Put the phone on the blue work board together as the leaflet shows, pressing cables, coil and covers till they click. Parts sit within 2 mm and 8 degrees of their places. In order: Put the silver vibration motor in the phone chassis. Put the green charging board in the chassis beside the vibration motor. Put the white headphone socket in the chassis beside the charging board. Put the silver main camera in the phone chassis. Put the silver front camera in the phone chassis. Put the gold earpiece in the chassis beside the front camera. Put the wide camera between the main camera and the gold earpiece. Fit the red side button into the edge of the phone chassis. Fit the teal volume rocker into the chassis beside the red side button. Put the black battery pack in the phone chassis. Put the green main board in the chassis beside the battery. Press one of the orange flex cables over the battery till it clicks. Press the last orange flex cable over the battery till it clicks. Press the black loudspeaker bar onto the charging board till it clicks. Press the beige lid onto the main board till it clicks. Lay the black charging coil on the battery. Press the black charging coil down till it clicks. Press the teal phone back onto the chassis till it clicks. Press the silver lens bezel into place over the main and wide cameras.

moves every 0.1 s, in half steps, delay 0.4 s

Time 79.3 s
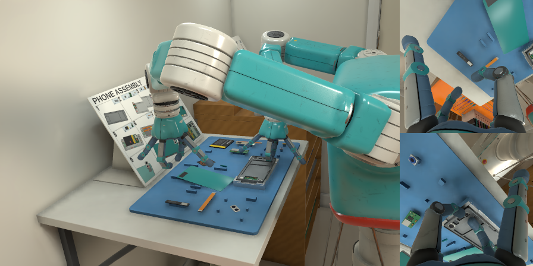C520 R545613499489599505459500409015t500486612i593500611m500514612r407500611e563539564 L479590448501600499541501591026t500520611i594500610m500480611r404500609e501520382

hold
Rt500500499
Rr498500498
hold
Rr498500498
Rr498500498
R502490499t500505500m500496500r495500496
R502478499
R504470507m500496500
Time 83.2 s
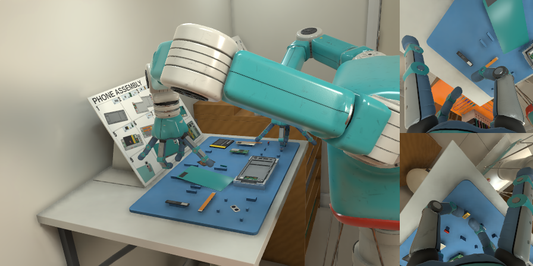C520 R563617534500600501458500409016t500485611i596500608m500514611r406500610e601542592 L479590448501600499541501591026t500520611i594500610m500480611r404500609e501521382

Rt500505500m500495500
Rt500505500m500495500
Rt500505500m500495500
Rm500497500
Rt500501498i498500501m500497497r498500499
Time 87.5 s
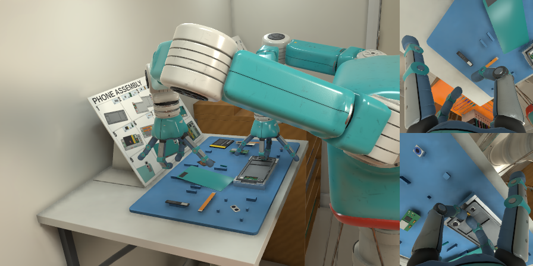C520 R542614500500600500459500409002t500492611i590500614m500508611r410500613e565542567 L479590448501600499541501591026t500520611i594500610m500480611r404500609e501520382

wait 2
Rm500498499r500500501
Rt500501500m500499500
Rt500499500m500501500r501500500
Rt500497500m500502500r501500500
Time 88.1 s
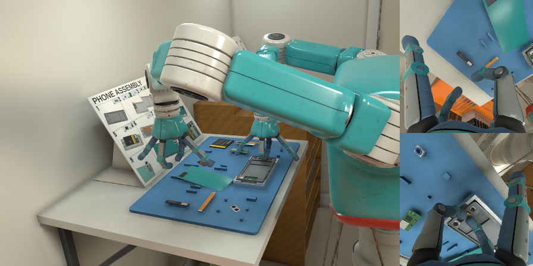C520 R542613500500600500459500409002t500492611i590500614m500508611r410500613e565541567 L479590448501600499541501591026t500520611i594500610m500480611r404500609e501520382

Rt500496500m500504500r502500501
Rt500490500i502500498m500510500r497500497
Rt500490500i504500497m500510500r493500494
Ri505500496r489500491
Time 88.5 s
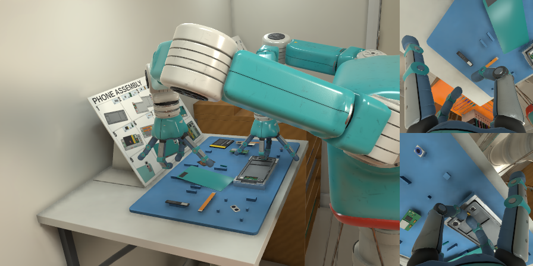C520 R542613500500600500459500409003t500492611i590500614m500508611r410500614e565541567 L479590448501600499541501591026t500520611i594500610m500480611r404500609e501520382

Ri504500496r492500493
Rr493500494
Ri501500499r497500498
Ri503500497
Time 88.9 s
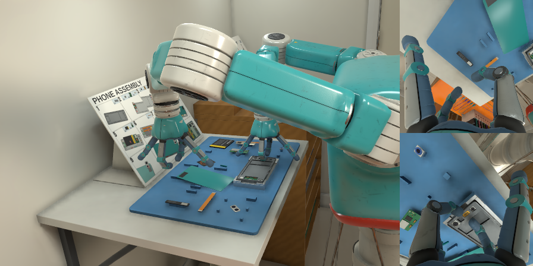C520 R542613500500600500459500409023t500481611i594500611m500518611r410500614e565541567 L479590448501600499541501591026t500520611i594500610m500480611r404500609e501520382

Ri503500497
Ri503500497
Ri503500497
R503496501t500504500m500497500
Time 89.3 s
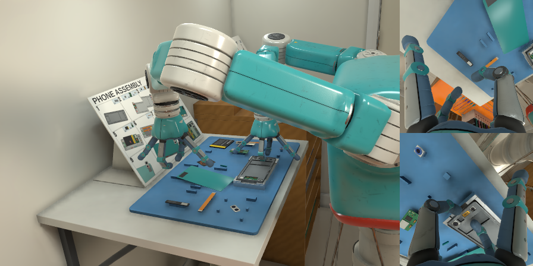C520 R542613500500600500459500409026t500480611i593500612m500519611r403500608e565541567 L479590448501600499541501591026t500520611i594500610m500480611r404500609e501520382

R504486502t500504498i503500498m500494497r499500499
R508476509t500503500i503500497m500497500
R523476528t500504498i502500498m500493496
R539482551t500500501i502500498m500501501r498500498
R554488570e570484559
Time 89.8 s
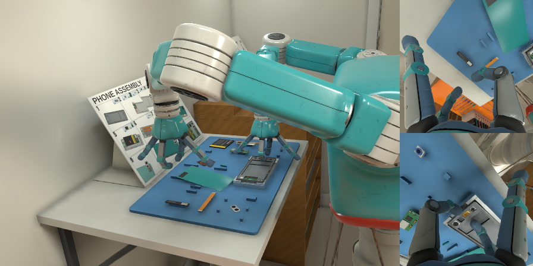C520 R542613501500600500459500409023t500482611i593500612m500518611r405500610e565541567 L479591448501600499541501591026t500520611i594500610m500480611r404500609e501520382

R560496576
R554504570r497500497
R542510556500502500500
R528516534
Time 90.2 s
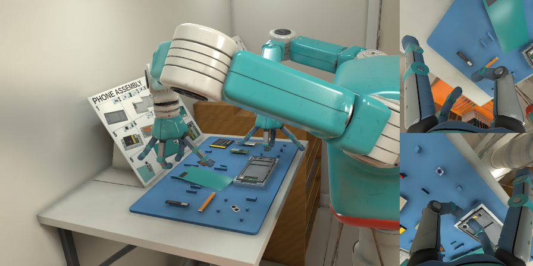C520 R548609509500600500459500409016t500485610i595500609m500514610r406500610e571539573 L479591448501600499541501591026t500520611i594500610m500480611r404500609e501520382

R514518514
R505514504r498500498
R500510500
R502506499
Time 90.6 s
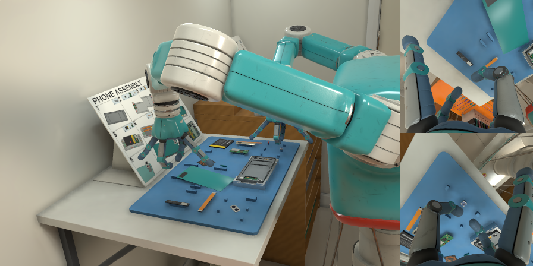C520 R558611523499600500458500409019t500484611i596500609m500516611r406500610e587538585 L479590448501600499541501591026t500520611i594500610m500480611r404500609e501521382

R502502499
hold
hold
R502502499
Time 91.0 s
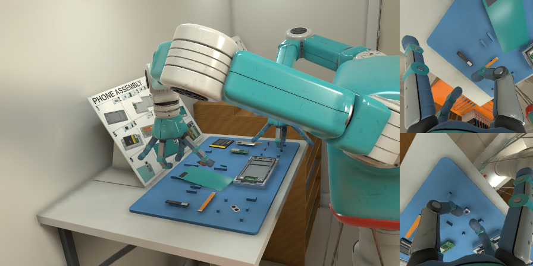C520 R558614524499600500458500409019t500484611i596500609m500516611r406500611e589540587 L479590448501600499541501591026t500520611i594500610m500480611r404500609e501521382

R502506499
R500508500
R500508500
R502506499
R502502499
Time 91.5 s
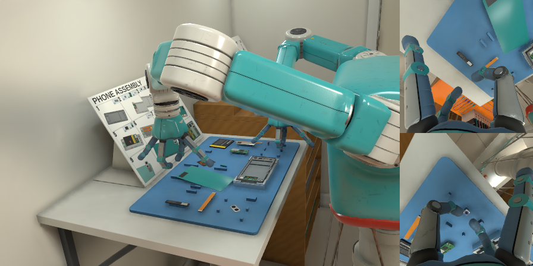C520 R559615524499600500458500409019t500484611i596500609m500516611r406500611e589541586 L479590448501600499541501591026t500520611i594500610m500480611r404500609e501521382

hold
hold
Rt500504500m500496500
Rt500505500m500495500
